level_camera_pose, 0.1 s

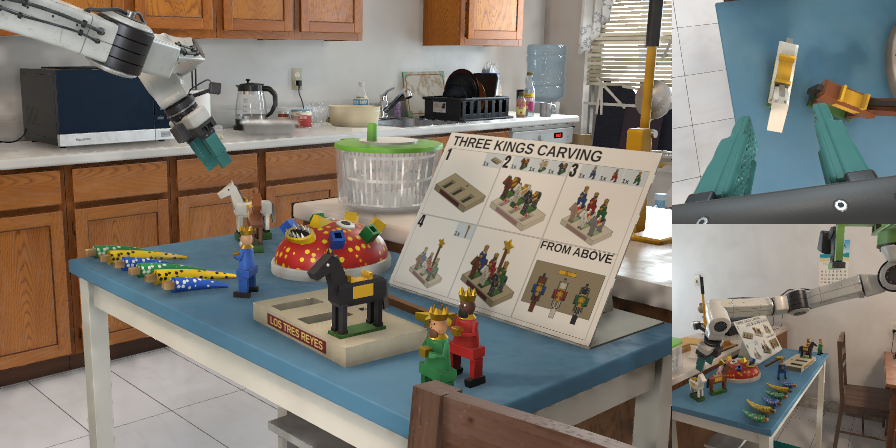R -256 226 1796, 50 85 17, 60 -20 -77, 48. Base. Camera 403, 0 20 98, 100 0 0
R436556699550585517560480423048 B500500500

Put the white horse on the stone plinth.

R438556700549586516546491412048
